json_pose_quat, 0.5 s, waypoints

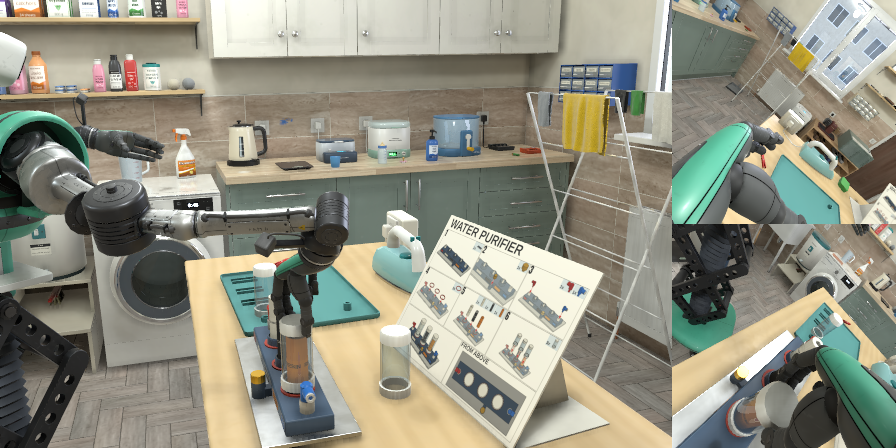R 160 -698 163, 1 0 -100, 38 92 1, 52, tips 15 9 124, 24 76 126, 6 76 126, -10 40 66, -22 39 59. L 494 95 366, 1 -96 -27, -100 -4 8, 96, tips 15 12 123, 21 -106 124, 4 -106 125, -13 -107 122, -28 -104 102. Base. Camera -580 -1316 570, 79 56 -24, 58 -82 -2
{"right": {"position": [0.160, -0.698, 0.163], "rotation": [0.006, 0.196, 0.981, 0.001], "gripper": 0.052, "thumb": [0.015, 0.009, 0.124], "index": [0.024, 0.076, 0.126], "middle": [0.006, 0.076, 0.126], "ring": [-0.010, 0.040, 0.066], "little": [-0.022, 0.039, 0.059]}, "left": {"position": [0.494, 0.095, 0.366], "rotation": [0.441, 0.590, -0.537, 0.412], "gripper": 0.096, "thumb": [0.015, 0.012, 0.123], "index": [0.021, -0.106, 0.124], "middle": [0.004, -0.106, 0.125], "ring": [-0.013, -0.107, 0.122], "little": [-0.028, -0.104, 0.102]}, "base": [0.000, 0.000, 0.000]}

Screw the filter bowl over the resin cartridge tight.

{"right": {"position": [0.161, -0.699, 0.162], "rotation": [0.006, 0.649, 0.761, 0.004], "gripper": 0.034, "thumb": [0.016, 0.024, 0.123], "index": [0.023, 0.069, 0.125], "middle": [0.006, 0.068, 0.124], "ring": [-0.010, 0.040, 0.064], "little": [-0.021, 0.039, 0.056]}, "left": {"position": [0.495, 0.095, 0.366]}}
